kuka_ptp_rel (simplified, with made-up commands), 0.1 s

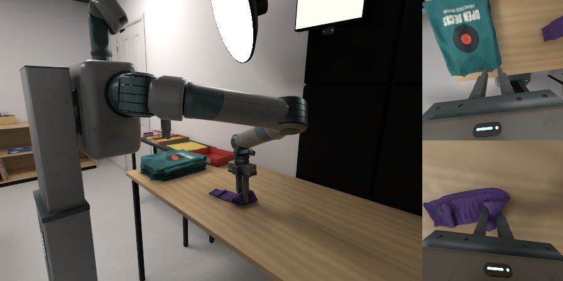R joints 82 39 -113 109 -107 71 -103, 531 -222 22, 0 -9 -100, -3 -100 9, 22. L joints 84 54 -79 138 92 -97 84, 423 239 248, 0 1 -100, 0 -100 -1, 30. Torso joints 752. Base. Camera -214 -867 512, 64 74 -22, 76 -65 0

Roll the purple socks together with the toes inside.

R: PTP_REL {A1 0.32, A2 -2.47, A3 -0.87, A4 -0.63, A5 -0.04, A6 3.15, A7 1.71}
R: GRIP(21.7)
